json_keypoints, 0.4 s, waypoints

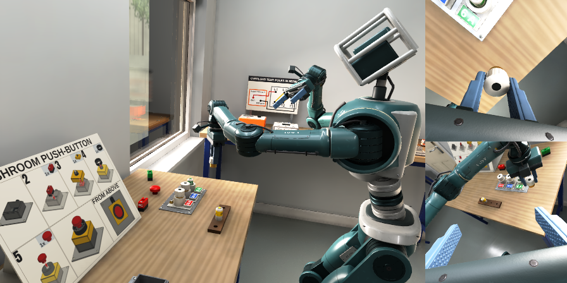R 350 -88 357, 39 73 -56, 71 -63 -32, 110. L 570 60 117, 0 -1 -100, 65 -76 1, 33. Base. Camera 49 1149 506, 43 -87 -25, -89 -45 6
{"right": {"points": [302.6, -175.4, 423.4, 303.7, -47.0, 377.3, 396.2, -128.4, 335.9]}, "left": {"points": [569.9, 60.8, 236.8, 587.4, 39.9, 117.0, 553.0, 80.3, 116.6]}, "base": [0.0, 0.0, 0.000]}

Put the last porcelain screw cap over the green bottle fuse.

{"right": {"points": [302.6, -175.5, 423.4, 303.8, -47.1, 377.3, 396.3, -128.6, 335.9]}, "left": {"points": [601.9, 111.9, 235.1, 624.1, 109.7, 115.1, 579.7, 114.2, 115.1]}, "base": [-0.2, 0.0, 0.000]}
